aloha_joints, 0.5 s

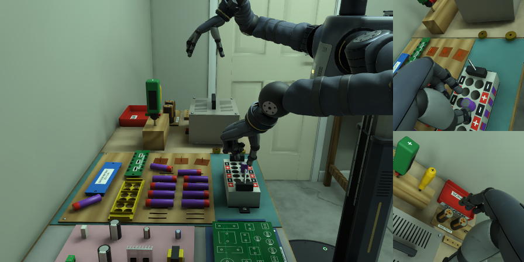R joints 100 47 -71 121 -106 98 -110, 484 -155 287, 0 0 -100, 100 0 0, 96, tips 15 -12 123, 21 106 124, 4 106 125, -13 107 122, -28 104 102. L joints 63 94 -79 130 100 -40 -13, 369 282 79, -9 -15 -98, -74 68 -3, 13, tips 15 -28 124, 15 -67 126, 6 -44 73, -10 -41 65, -21 -39 59. Torso joints 688. Base. Camera 443 1026 430, 6 -93 -35, -100 -6 1
[1.107, 1.649, -1.378, 2.265, 1.743, -0.697, -0.229, 0.13, 0.015, -0.028, 0.124, 0.015, -0.067, 0.126, 0.006, -0.044, 0.073, -0.010, -0.041, 0.065, -0.021, -0.039, 0.059, 1.743, 0.821, -1.245, 2.118, -1.858, 1.708, -1.916, 1.00, 0.015, -0.012, 0.123, 0.021, 0.106, 0.124, 0.004, 0.106, 0.125, -0.013, 0.107, 0.122, -0.028, 0.104, 0.102, 0.688, 0.000, 0.000, 0.000]

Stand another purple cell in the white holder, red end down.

[1.249, 1.329, -1.384, 1.916, 1.985, -0.986, -0.563, 0.13, 0.015, -0.028, 0.124, 0.015, -0.066, 0.126, 0.006, -0.044, 0.073, -0.010, -0.040, 0.065, -0.021, -0.039, 0.059, 1.744, 0.823, -1.244, 2.120, -1.857, 1.708, -1.916, 1.00, 0.015, -0.012, 0.123, 0.021, 0.106, 0.124, 0.004, 0.106, 0.125, -0.013, 0.107, 0.122, -0.028, 0.104, 0.102, 0.688, 0.000, 0.000, 0.000]
